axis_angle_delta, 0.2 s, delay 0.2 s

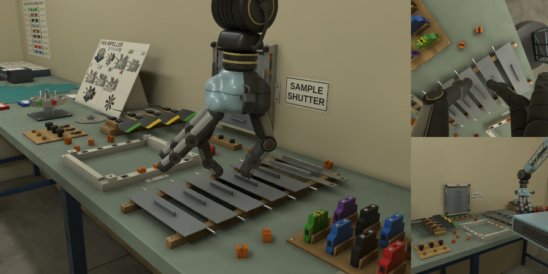R 590 -201 959, -5 3 -100, -90 42 5, 30, tips 0 -27 176, 30 122 159, 0 25 178, -30 122 160. Camera 214 -790 1225, 46 84 -29, 88 -48 0

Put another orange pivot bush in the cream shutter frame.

position: 1.1 -8.6 -1.9; rotation: -0.01 0.02 1.00 19.1; thumb: 0.0 0.0 0.0; index: 0.0 0.3 -0.2; middle: 0.0 0.0 0.0; ring: 0.0 0.4 -0.4
